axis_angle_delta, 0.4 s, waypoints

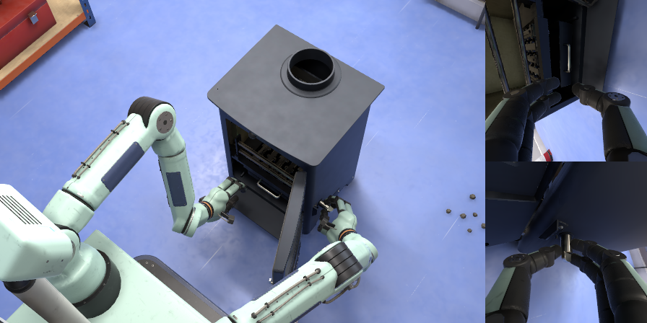R 756 -120 183, 47 67 -57, 81 -7 58, 12, tips 0 -18 176, 15 16 176, -15 16 178. L 600 141 222, 77 2 -63, -63 -6 -77, 21, tips 0 22 177, 15 -21 178, -15 -21 178. Camera -24 -517 2017, 35 35 -87, 63 -77 -5

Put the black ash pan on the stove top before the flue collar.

right position: 0.1 -0.2 0.2; rotation: -0.07 1.00 -0.05 16.6; gripper: 0.0; thumb: 0.0 3.0 -1.6; index: 0.0 -2.2 -1.0; middle: 0.0 -2.2 -1.0
left position: 3.5 -3.2 -6.0; rotation: 0.14 -0.98 -0.16 13.6; gripper: 2.1; thumb: 0.0 0.0 0.0; index: 0.0 0.0 0.0; middle: 0.0 0.0 0.0
